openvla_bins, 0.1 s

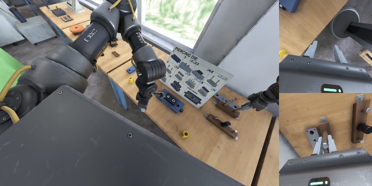R 681 95 608, 0 53 85, -73 59 -36, 18. L 28 76 569, 0 53 85, -28 82 -50, 54. Base. Camera 675, 0 -53 -85

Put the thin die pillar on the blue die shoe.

128 123 120 128 128 128 0 128 128 128 128 128 128 125 128 128 128
